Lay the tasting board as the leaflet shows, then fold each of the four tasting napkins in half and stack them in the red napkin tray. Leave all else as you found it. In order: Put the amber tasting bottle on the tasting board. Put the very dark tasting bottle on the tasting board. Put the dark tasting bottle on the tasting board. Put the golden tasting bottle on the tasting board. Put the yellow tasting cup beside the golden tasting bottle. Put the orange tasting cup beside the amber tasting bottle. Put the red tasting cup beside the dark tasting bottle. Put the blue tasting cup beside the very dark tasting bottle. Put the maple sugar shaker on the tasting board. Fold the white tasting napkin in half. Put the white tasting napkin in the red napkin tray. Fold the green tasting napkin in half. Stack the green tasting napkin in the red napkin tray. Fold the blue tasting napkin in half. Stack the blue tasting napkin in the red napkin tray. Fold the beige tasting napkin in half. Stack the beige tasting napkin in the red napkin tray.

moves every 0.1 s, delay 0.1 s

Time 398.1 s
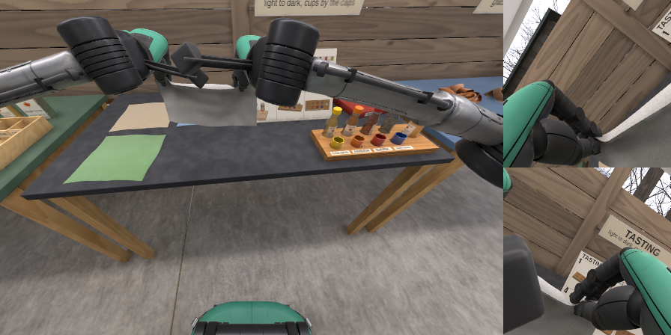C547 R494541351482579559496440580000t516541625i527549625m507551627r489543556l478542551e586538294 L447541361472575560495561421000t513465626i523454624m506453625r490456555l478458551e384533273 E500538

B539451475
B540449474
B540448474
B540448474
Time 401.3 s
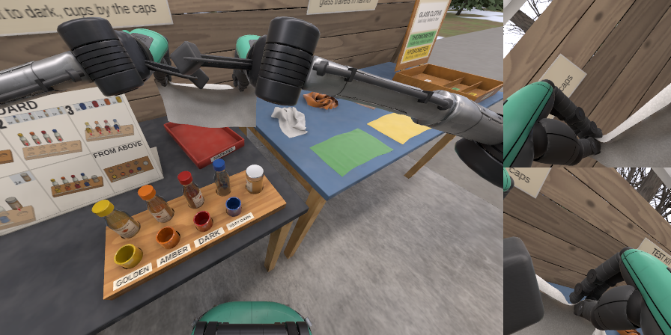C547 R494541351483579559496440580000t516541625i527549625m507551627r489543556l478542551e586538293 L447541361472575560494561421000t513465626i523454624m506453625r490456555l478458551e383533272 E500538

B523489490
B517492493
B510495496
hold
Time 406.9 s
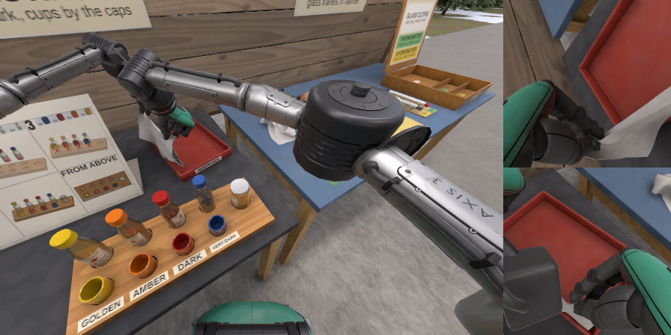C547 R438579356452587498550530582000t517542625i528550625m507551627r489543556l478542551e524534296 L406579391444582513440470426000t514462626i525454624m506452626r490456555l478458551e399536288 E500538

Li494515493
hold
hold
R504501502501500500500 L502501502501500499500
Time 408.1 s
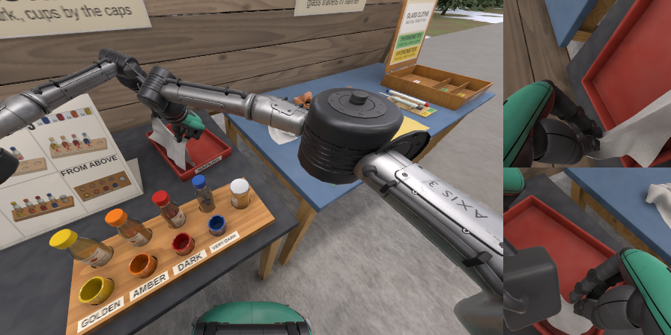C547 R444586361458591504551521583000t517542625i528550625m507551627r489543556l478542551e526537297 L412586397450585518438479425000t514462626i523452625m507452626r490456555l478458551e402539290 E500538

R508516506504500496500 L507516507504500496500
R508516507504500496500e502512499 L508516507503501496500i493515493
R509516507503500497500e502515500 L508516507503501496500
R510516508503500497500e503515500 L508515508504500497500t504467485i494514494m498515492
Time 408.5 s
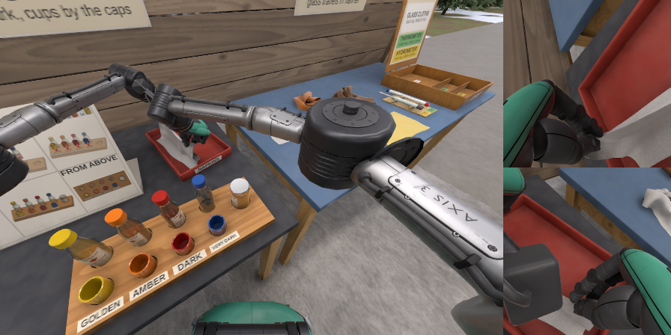C547 R447593364463592509552513584000t517542625i528550625m507551627r489543556l478542551e526540297 L415593400455587522437486424000t514462626i525452625m507452626r490456555l478458551e403543290 E500538

R510515508503500496500 L509515508504500497500t503474490i495509496m498511494
R510514508503500497500 L509514509503500497500t502480493i496506498m499509496
R509513508503500497500 L509513509503500497500i497507497
R510513508503500497500 L509512508
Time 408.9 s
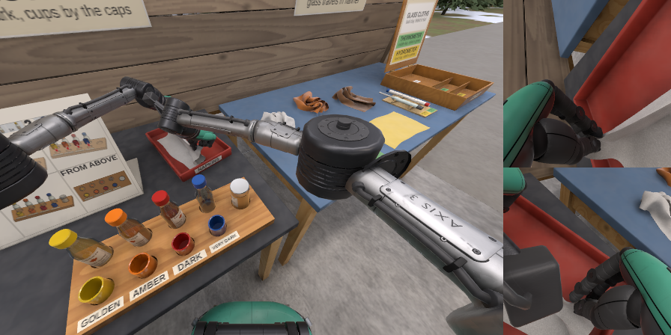C547 R451600368467594512553507585000t517542625i528550625m507551627r489543556l478542551e527545297 L419600403459588526436493423000t515463626i524452625m508452626r490456555l478458551e406546292 E500538

R509512507e504513499 L508511507502500499500
R509511507501500499500 L508511507502500498500
R509511508501500499500 L508510507
R509509508502500499500 L508509508501501499500
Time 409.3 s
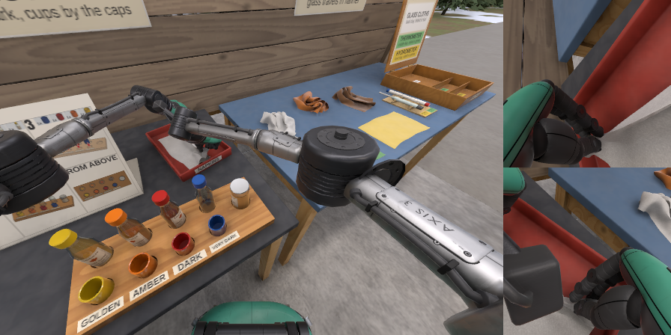C547 R455605371470594515553504585000t517542625i528550625m507551627r489543556l478542551e528549296 L423605407462588528436497423000t515463626i525452625m508452626r490456555l478458551e410549294 E500538

R509509507 L508509507
R507507505501500499500 L506507505
R505505504 L504505504
L502502502
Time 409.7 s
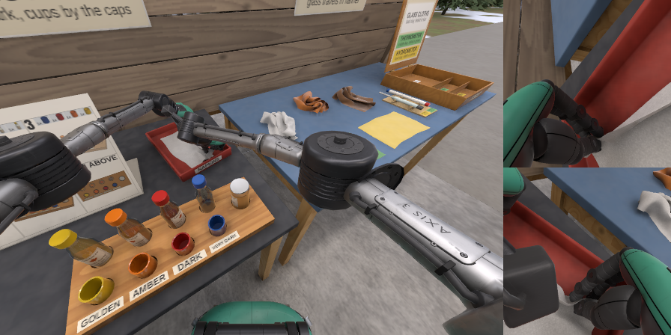C547 R458609374471594516553502585000t517542625i528550625m507551627r489543556l478542551e528551296 L426609409463588529436498423000t515463626i525452625m508452626r490456555l478458551e417551296 E500538

L501500501
R501500500
R501500500
hold
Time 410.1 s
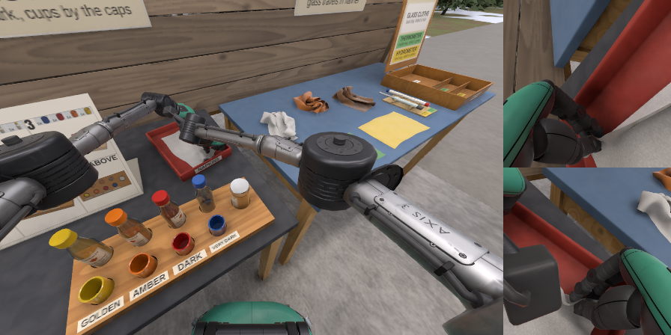C547 R459609375471594516553501585000t517542625i528550625m507551627r489543556l478542551e528551296 L427610410463588529436498423000t515463626i525452625m508452626r490456555l478458551e419552297 E500538

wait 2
Rt502531484i492488494m497482489 Li496507497m498508495r500500501
R501499500499499501500t501519491i494494497m498492493r500499502l500499501 L500499500499500500500t501488496i498499500m499500498r500502502l500501501
R501498500498499502500t499496498i497510500m499508498r500499503l501498505 L500498500498500501500t500504498i500488501m499487499r500501503l501501503
R501497500498500502500t499482500i501517500m500517499r500499506l501497506 L501497500498500502500t500514499i500482501m499478501r500502508l501502507
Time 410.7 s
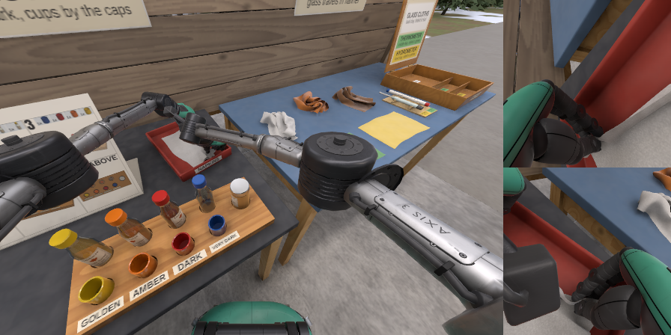C547 R459609375471594516553502585000t516543625i524552626m506552627r490542556l478542551e529551296 L427610410463588529436498423000t515462626i525451625m507451626r490457556l478459551e419551297 E500538

R501496500498500503500t499478500i500517499m501517499r500499505l501498506 L501496500498500503500t500517499i501480499m499481499r500502508l500501505
R501494501498500503500t499483501i499512500m501513500 L502494501498500503500t500512500i499487499m499490499
R501492501497500503500t500494500i499504500m500505500r500500502 L502492501498500503500t500504500i499495500r500500502l500500502
R501490501r500500502l500500502 L503491501498500503500r500500501
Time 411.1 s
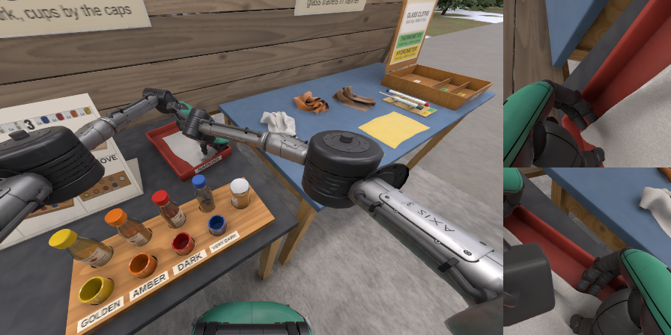C547 R459608375467594513553507585031t515524624i524570625m506569625r490541562l479539558e531551297 L427608410459588526436493423031t515476624i525430625m506430625r490460565l478460557e422550298 E500538

R501488501499500501500r500500502 L501489500
R500487500r500500502 L499487499l500500501
R499485498 L498484499
R498483497 L498482498
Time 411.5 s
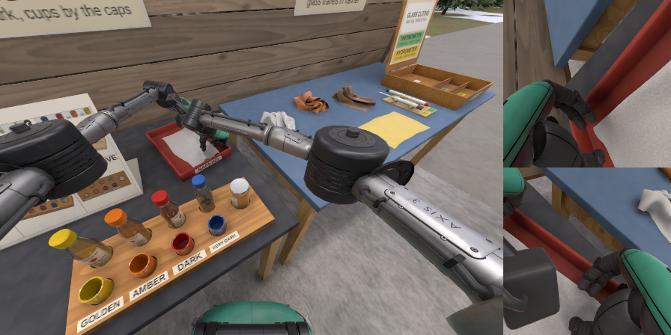C547 R460603375465593511552510585033t515523624i524571625m506571625r490541565l478539560e532549297 L427603410457587525436490424032t515477625i524430626m506429625r490460566l478460559e423547299 E500538

R497480497r500499501 L498480497
R496479497 L497480496
R496482496 L496482496
R497486497 L496486497
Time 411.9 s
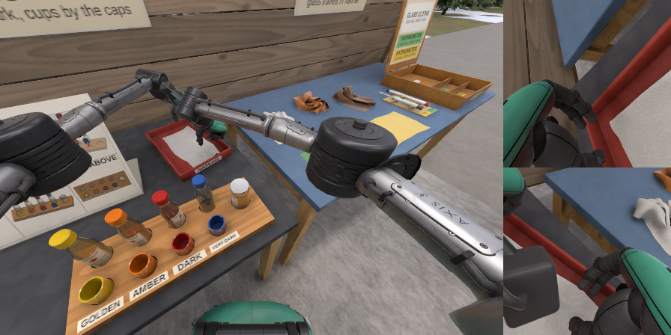C547 R458595374465593511552510585033t515523624i524571625m506571625r490540566l478539560e532546298 L426595410457587525436490424032t515477625i524430626m506429625r490460566l478460559e419544298 E500538

R499492498 L499492498
hold
L500499500
hold
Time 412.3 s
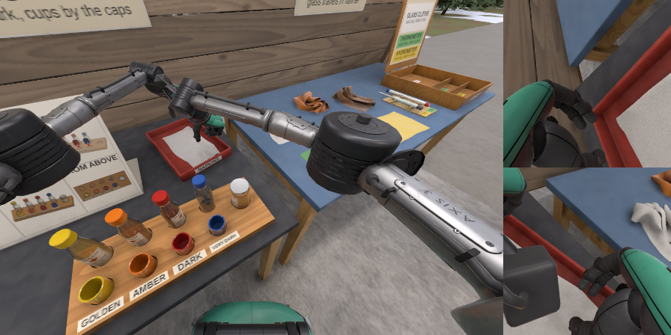C547 R458592373465593511552510585033t515523624i524571625m506571625r490540566l478539560e532544298 L426592409457587525436490424032t515477625i524430626m506429625r490460566l478460559e417543297 E500538

R500498499t500497500i500503500m500503500 L500498499t500502500i500498500m500498501
R504490496501499499500t500491500i500509500m500509500e508492503 L502490495500498498500t500508500i500492500m500492501
R509481493503498497500t500486500i500514500m500514500 L505481490501497495500t500513500i500487500m500487500e481490493
R515472490504498495500t500483500i500516500m500516500 L508472486502496493500t500516500i500484500m500484500
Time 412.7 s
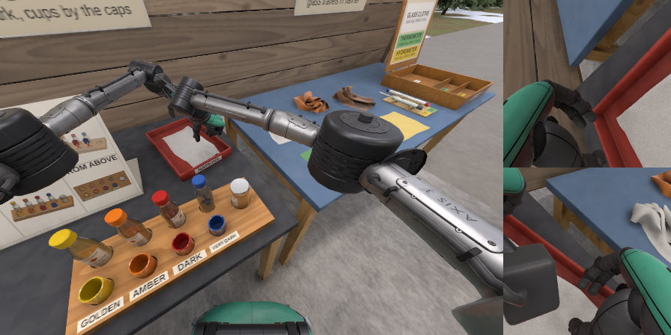C547 R458590373466593511552509585040t515520624i524574625m506575625r490540566l478539560e534543299 L426590408458587524437491423038t515480625i524427626m506427626r490460566l478460559e415542297 E500538

R518468487505497494500t500482500i500517500m500517500 L510468482503495491500t500518500i500483500m500483500
R521467487505496494500t500486501i500517500m500517500 L511465479503494490500t500517500i500483500m500483500
R524467488506495494500t500485499i500514499m500516500 L512467478503494490500t500517498i500484498m500483499
R526469489506495494500t500490498i500508499 L514469478503493490500t500511498
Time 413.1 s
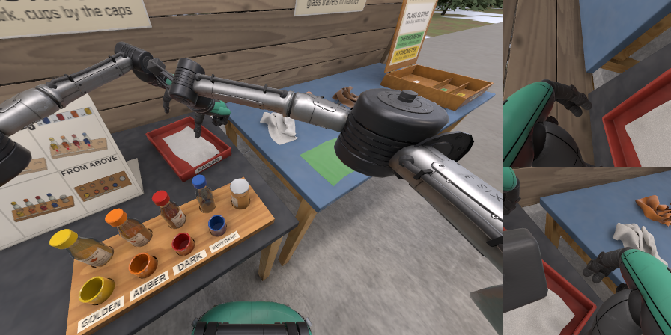C547 R466578368473595517549499587084t515498625i524597626m506596626r490540566l478539560e544537301 L430578401467591525442501418081t515501625i524405626m506405626r490460566l478460559e404538291 E500538

R527473490505494494500i500504499e531482500 L515473477503493490500i500495499
R528477491505494494500 L515477476503493490500m500498500
R529480491506494494500 L515480475503493490500i500499500
R529484492505493495500 L517484476503492490500e486495487
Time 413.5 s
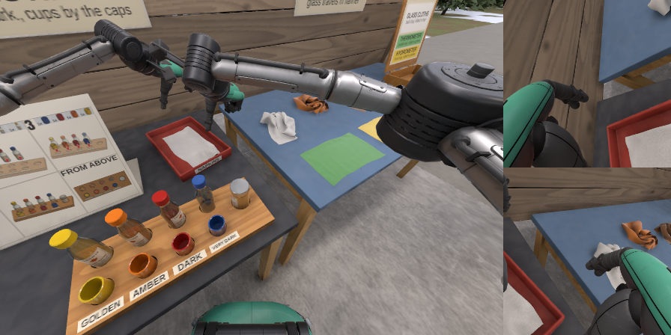C547 R477566364479595523541487590096t515488623i524606624m506606625r490540566l478539560e558530301 L436566392478594527452514413096t515512623i524394624m506394625r490460566l478460559e395536285 E500538

R530488494505493495500 L519488476502492490500
R531490496505493496500 L521490477502492490500
R532491497504493496500 L523491478503492491500
R533491498504492496500 L524492479503492491500
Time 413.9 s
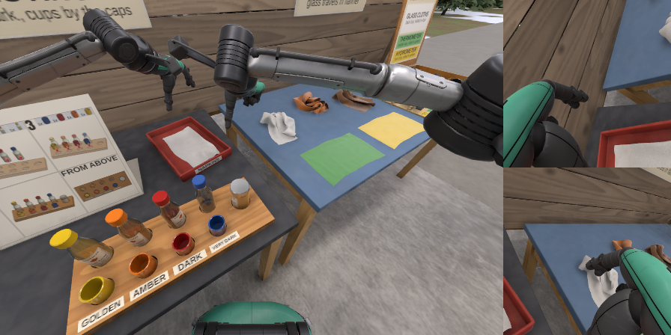C547 R490561361483594529530477592096t515488623i524606624m506606625r490540566l478539560e572528299 L445560381488595529465524409096t515512623i524394624m506394625r490460566l478460559e389535280 E500538

R533492499504492497500e538496484 L526493479502492491500
R534493500504492497500 L527493480502492492500
R535494500504491497500 L528494480503492492500
R537495501504491497500 L530496479503492491500
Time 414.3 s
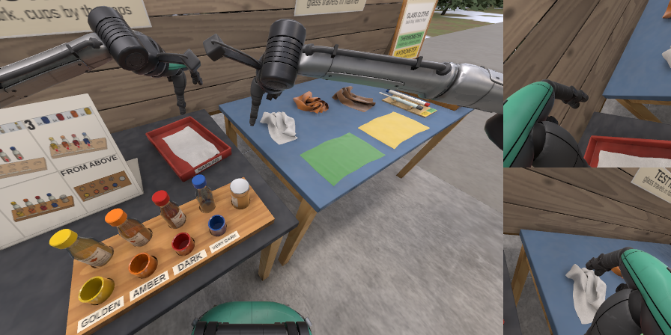C547 R505557361484593533518470594096t515488623i524606624m506606625r490540566l478539560e588527292 L456557373497594533480531407096t515512623i524394624m506394625r490460566l478460559e389535279 E500538

R537497502504491497500 L531497479502491491500e509499509
R533498502504492498500 L527498482502492493500e509497509
R527499502503493499500 L522498486502494494500
R515499501501496499500 L513500492
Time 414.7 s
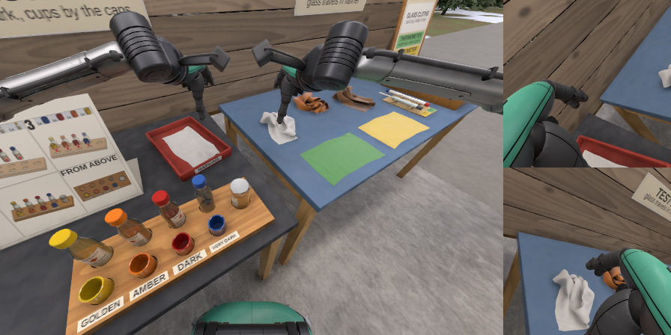C547 R519555362483592537504463593096t515488623i524606624m506606625r490540566l478539560e602530282 L468555364504593537496537407096t515512623i524394624m506394625r490460566l478460559e391535282 E500538

R505500501 L504500497500499499500
hold
hold
hold
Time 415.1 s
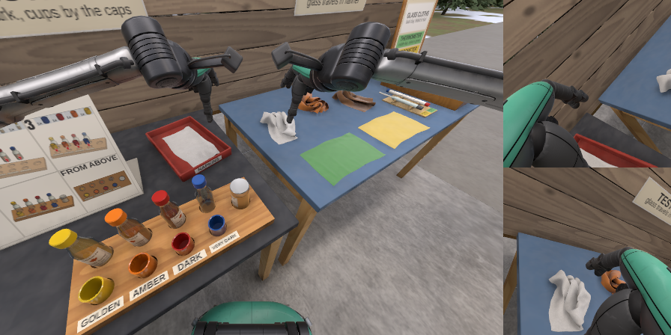C547 R524555362483591537500463593096t515488623i524606624m506606625r490540566l478539560e606531279 L472555362505592538500538407096t515512623i524394624m506394625r490460566l478460559e393536283 E500538

B495503502
B485508507
B474514512
B465519516
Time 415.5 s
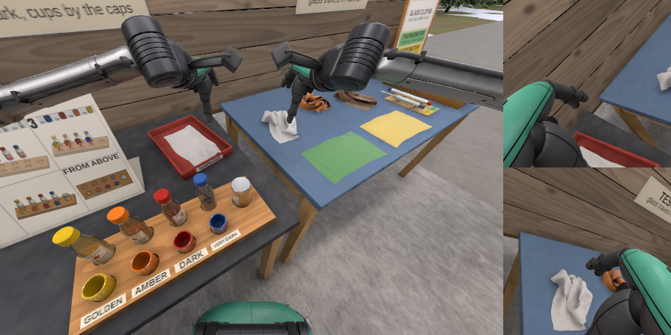C547 R523556362483592536501463593096t515488623i524606624m506606625r490540566l478539560e605530277 L472556362505593537500537407096t515512623i524394624m506394625r490460566l478460559e392535282 E500538

B457523519
B452525522
B449526523
B449527523
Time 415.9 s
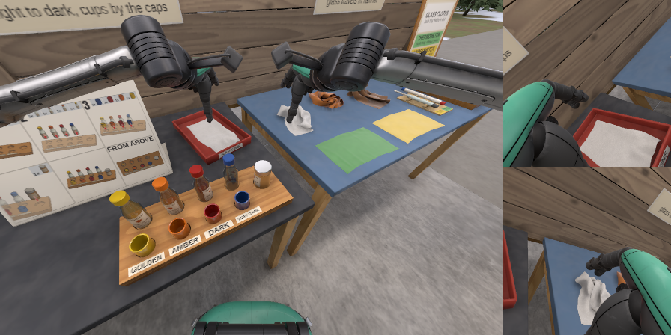C547 R523555362483591537500463593096t515488623i524606624m506606625r490540566l478539560e606530279 L472555362505593538500538407096t515512623i524394624m506394625r490460566l478460559e393536283 E500538

B451526523
B455524521
B462520517
B471516513
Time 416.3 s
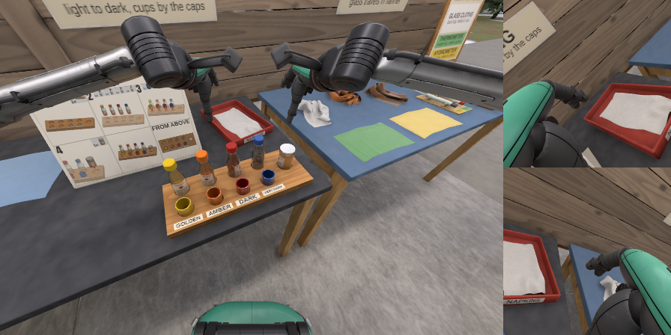C547 R524555362483591537500462593096t515488623i524606624m506606625r490540566l478539560e606531279 L472555362506592538500538407096t515512623i524394624m506394625r490460566l478460559e393536284 E500538

B481510509
B491505504
B497502501
B498504501
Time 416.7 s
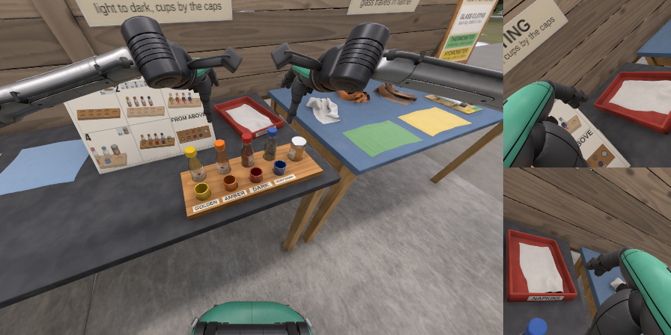C547 R524555362483591537500462593096t515488623i524606624m506606625r490540566l478539560e606531280 L472555362506592538500538408096t515512623i524394624m506394625r490460566l478460559e393536284 E500538

B497507502
B495511503
B493514504
B492517505
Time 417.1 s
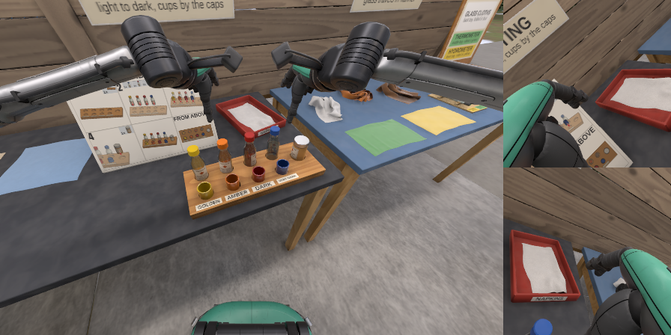C547 R523555362483591537500463593096t515488623i524606624m506606625r490540566l478539560e605530279 L472555362505593538500538407096t515512623i524394624m506394625r490460566l478460559e393535283 E500538

B491520505
B489523506
B487525507
B486528508
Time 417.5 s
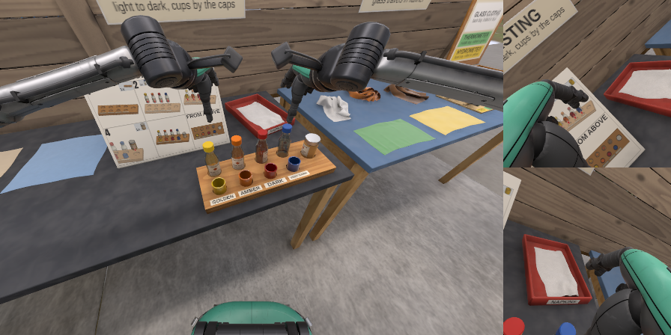C547 R523556362483591537500463593096t515488623i524606624m506606625r490540566l478539560e605530279 L472555362505593538500538407096t515512623i524394624m506394625r490460566l478460559e393535283 E500538

B484532509
B483534510
B482536510
B481538511
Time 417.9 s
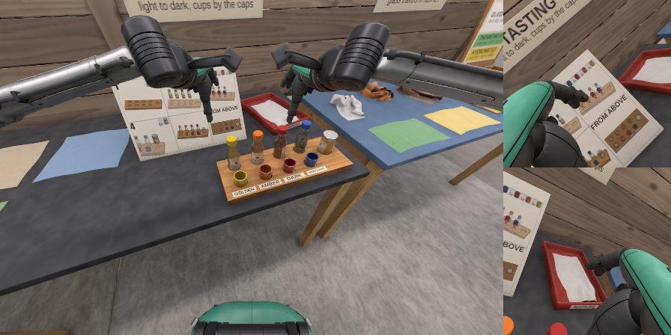C547 R523555362483591537500463593096t515488623i524606624m506606625r490540566l478539560e605530279 L472555362505593538500538407096t515512623i524394624m506394625r490460566l478460559e393536283 E500538

B479541511
B478543512
B477545512
B477546513
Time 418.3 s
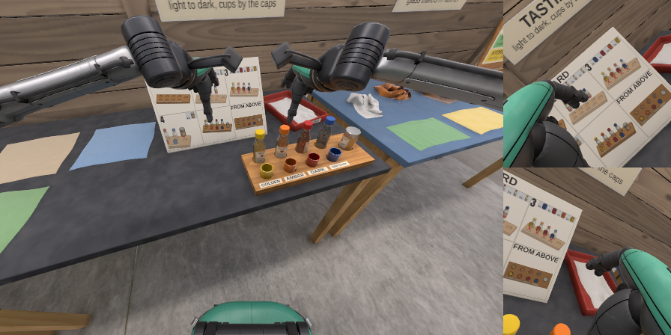C547 R523556362483591537500463593096t515488623i524606624m506606625r490540566l478539560e605530279 L472555362505593538500538407096t515512623i524394624m506394625r490460566l478460559e393536283 E500538

B476548514
B475549514
B474550514
B474551514
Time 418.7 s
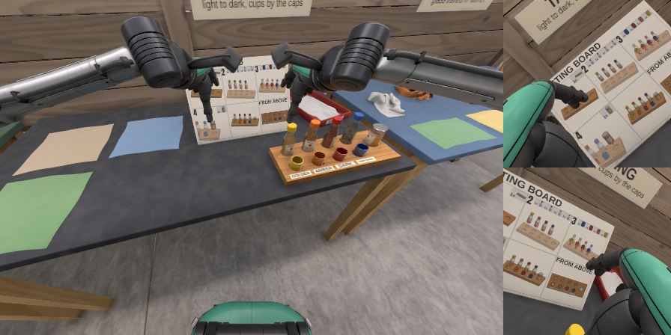C547 R523556362483591537500463593096t515488623i524606624m506606625r490540566l478539560e605530279 L472555362505593538500538407096t515512623i524394624m506394625r490460566l478460559e393536283 E500538

B474552515
B473553515
B473553515
B473553515
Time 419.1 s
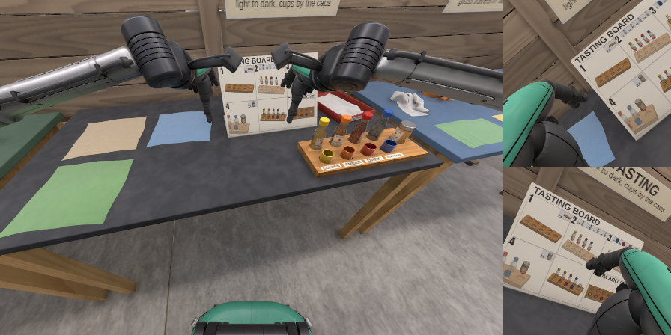C547 R523555362483591537500463593096t515488623i524606624m506606625r490540566l478539560e606530279 L472555362505593538500538407096t515512623i524394624m506394625r490460566l478460559e393536283 E500538

R500499499 B473554515
B473554515
B473553515
B473552515
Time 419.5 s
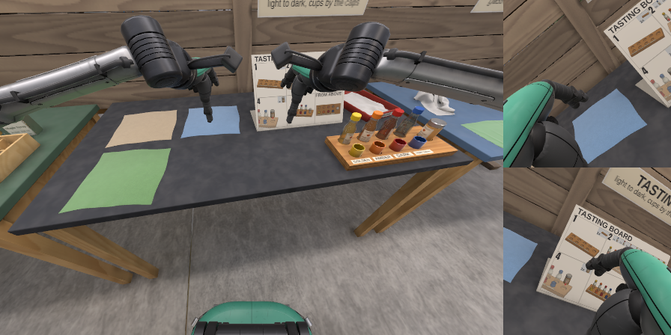C547 R523555362483591537500463593096t515488623i524606624m506606625r490540566l478539560e606530279 L472555362505592538500538407096t515512623i524394624m506394625r490460566l478460559e393536283 E500538

B474552515
B474551514
B475550514
B475548514
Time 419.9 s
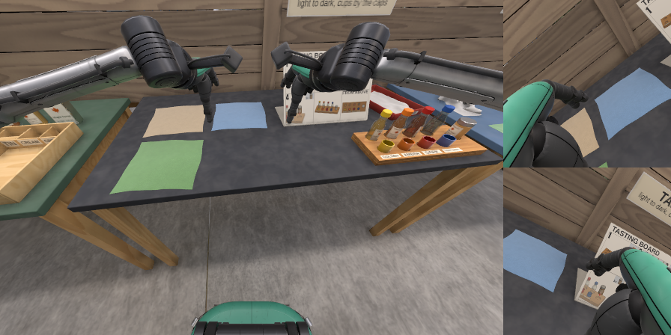C547 R523555362483591537500463593096t515488623i524606624m506606625r490540566l478539560e606530279 L472555362505592538500538407096t515512623i524394624m506394625r490460566l478460559e393536283 E500538

B476547513
B477546512
B478544512
B479541512
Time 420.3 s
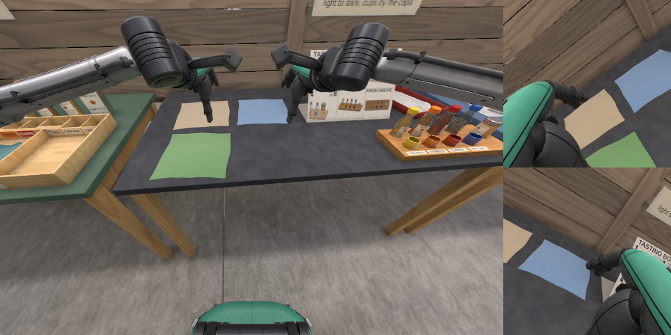C547 R523555362483591537500463593096t515488623i524606624m506606625r490540566l478539560e606530279 L472555362505592538500538407096t515512623i524394624m506394625r490460566l478460559e393536283 E500538

B480539512
B481538511
B482536510
B484533509
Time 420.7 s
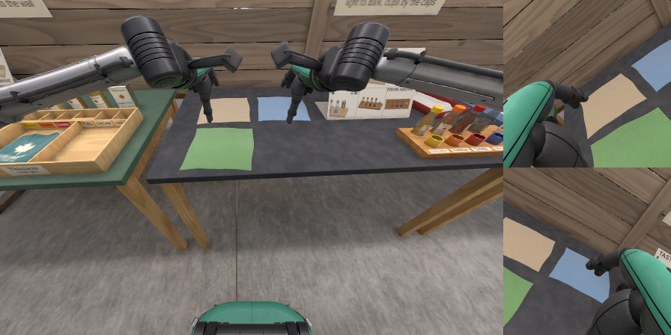C547 R523555362483591537500463593096t515488623i524606624m506606625r490540566l478539560e606530279 L472555362505592538500538407096t515512623i524394624m506394625r490460566l478460559e393536283 E500538

B485530508
B486527507
B488524507
B489522507
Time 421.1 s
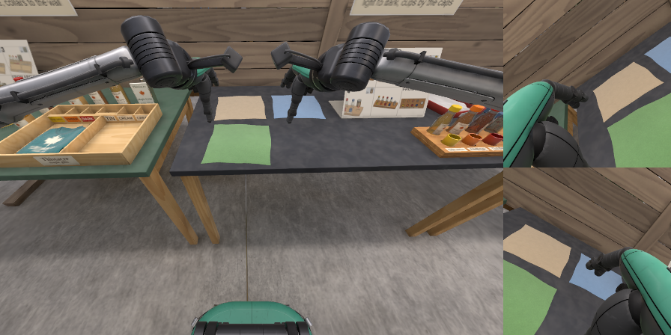C547 R523555362483591537500463593096t515488623i524606624m506606625r490540566l478539560e606530279 L472555362506592538500538407096t515512623i524394624m506394625r490460566l478460559e393536283 E500538

B491519505
B492516504
B494512504
B495509503
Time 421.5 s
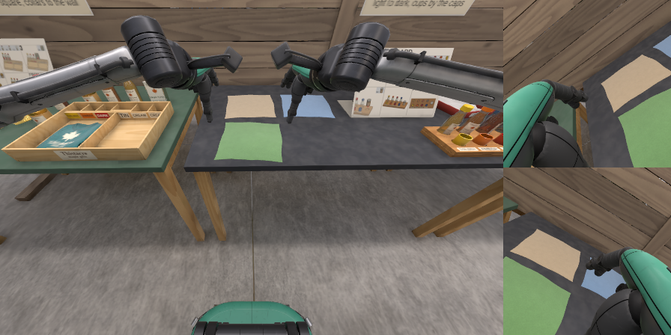C547 R523555362483591537500463593096t515488623i524606624m506606625r490540566l478539560e606531279 L472555362506592538500538407096t515512623i524394624m506394625r490460566l478460559e393536283 E500538

B497506502
hold
hold
hold
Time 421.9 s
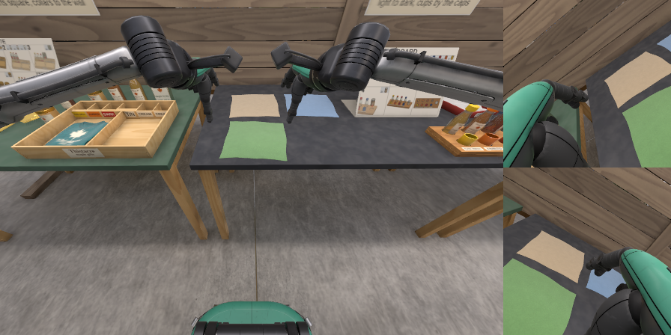C547 R523555362483591537500463593096t515488623i524606624m506606625r490540566l478539560e606531279 L472555362506592538500538407096t515512623i524394624m506394625r490460566l478460559e393536283 E500538

hold
hold
hold
R500508508499500500500 L500508509499500500500
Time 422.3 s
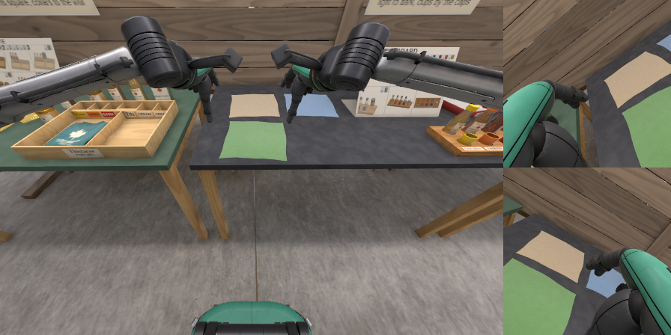C547 R523555362483591537500463593096t515488623i524606624m506606625r490540566l478539560e606530279 L472555362505592538500538407096t515512623i524394624m506394625r490460566l478460559e393536283 E500538

R501518518497500500500 L502518520497500500500
R502528528495500500500 L502529531495500500500
R502533533494500500500 L503534536494500500500
R502534533495500500500 L502536536494501500500
